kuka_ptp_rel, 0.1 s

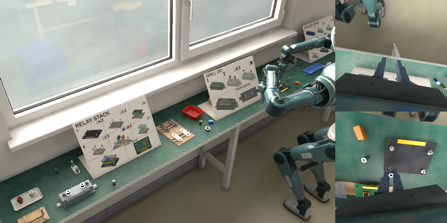R joints 98 29 -103 95 -84 80 -135, 474 -101 59, 0 0 -100, -34 94 0, 12. L joints 123 84 -111 134 101 -96 46, 301 320 131, 0 0 -100, 6 100 0, 28. Torso joints 267. Base. Camera -556 1715 1229, 63 -48 -61, -61 -79 0

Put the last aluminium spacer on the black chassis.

R: PTP_REL {A1 -0.30, A2 0.20, A3 -0.17, A4 0.05, A5 -0.30, A6 -0.28, A7 -0.12}
R: GRIP(6.7)
